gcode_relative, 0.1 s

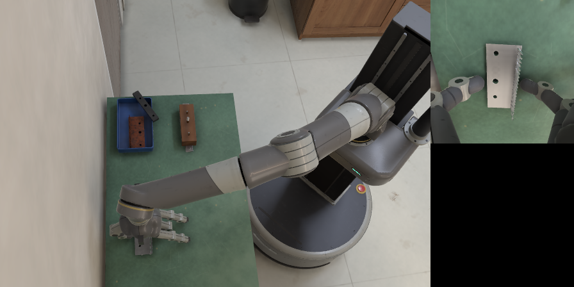R 742 -258 852, 0 0 -100, -75 67 0, 56, tips 0 -41 163, 30 124 157, 0 39 166, -30 124 157. Base. Camera 962 74 2207, -39 -25 -89, -67 74 8

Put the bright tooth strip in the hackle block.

G91 G1 X0.1 Y-0.1 Z-1.3 A0.0 B0.0 C0.0 S48.9
M100 (thumb) 0.0 4.9 -5.1
M100 (middle) 0.0 -6.1 -4.9
